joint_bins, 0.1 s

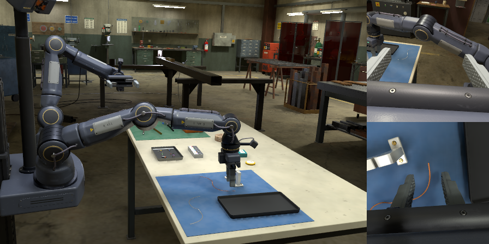R joints 7 69 -48 22 26 83 172, 676 -411 904, 7 -2 -100, -28 -96 0, 40. L joints 2 7 -2 109 66 85 65, 377 70 1203, -2 -100 -7, -100 2 1, 110. Torso joints 487. Camera 17 -1517 1442, 37 90 -24, 93 -37 4

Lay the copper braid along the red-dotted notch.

128 128 128 127 128 128 128 93 128 128 128 128 128 128 128 255 128
